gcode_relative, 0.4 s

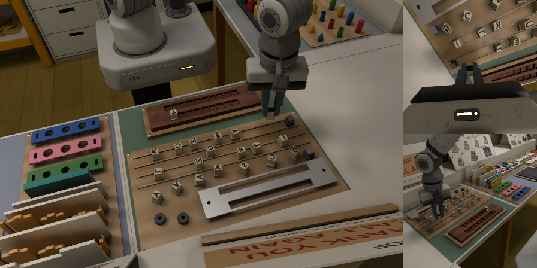R 485 233 862, 0 1 -100, -30 -95 -1, 14. Camera 922 -12 1349, -64 13 -75, 26 96 -6

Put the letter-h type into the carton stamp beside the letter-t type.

G91 G1 X-34.1 Y-71.0 Z13.0 A0.0 B0.2 C-29.0 S0.0
